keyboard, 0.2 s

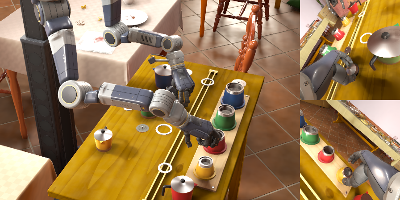R 171 1037 1189, 10 99 11, 99 -10 -2, 59, tips 15 10 124, 24 84 125, 6 84 125, -10 40 66, -21 39 59. L 121 1129 1554, 0 100 0, -40 0 92, 35, tips 15 -22 124, 24 -72 125, 6 -72 125, -10 -41 57, -21 -40 52. Base. Camera 1159, 0 59 81, 100 0 0

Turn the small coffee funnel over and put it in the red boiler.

R> a22 r16 w29 i8 q3 l8 L> a3 r13 s2 k1 q3 j4 x15 thumb 0 -2 -1 middle 0 1 0
